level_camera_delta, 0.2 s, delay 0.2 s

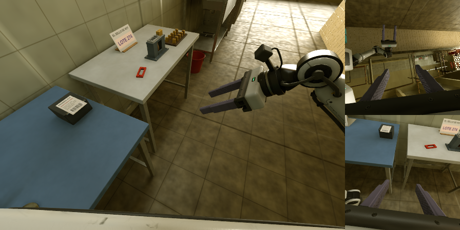R 125 336 325, -63 70 33, 47 0 88, 78. L -171 13 404, 96 29 -5, 6 -1 100, 78. Base. Head 3 52. Camera 527, 0 78 62, 100 0 0

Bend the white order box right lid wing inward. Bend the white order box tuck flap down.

R499500500500500500500 L498500500500500500500 B491500503
